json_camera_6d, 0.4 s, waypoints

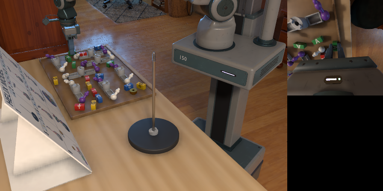R -316 -197 1380, 1 85 53, -36 -49 79, 14. Camera 598, -1 -84 -54
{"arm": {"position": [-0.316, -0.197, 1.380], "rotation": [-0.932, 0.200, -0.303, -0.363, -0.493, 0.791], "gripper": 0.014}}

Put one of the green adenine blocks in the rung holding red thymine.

{"arm": {"position": [-0.301, -0.222, 1.364], "rotation": [-0.932, 0.199, -0.304, -0.363, -0.494, 0.790], "gripper": 0.000}}
